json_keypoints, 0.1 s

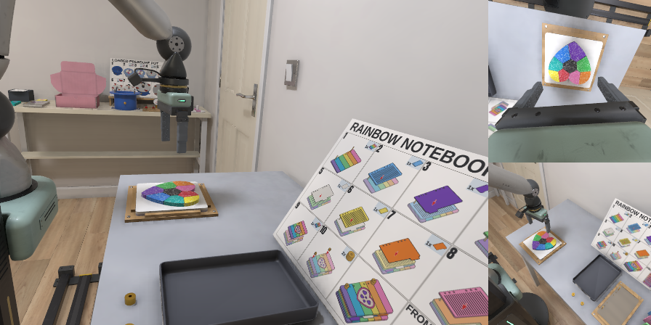R 72 -374 161, 0 0 -100, 97 25 0, 110. Base. Camera -684 -317 349, 91 -29 -29, -28 -96 8
{"arm": {"points": [72.3, -374.4, 281.0, 8.9, -390.4, 161.3, 134.8, -358.5, 160.7]}, "base": [0.0, 0.0, 0.000]}

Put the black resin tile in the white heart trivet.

{"done": true}
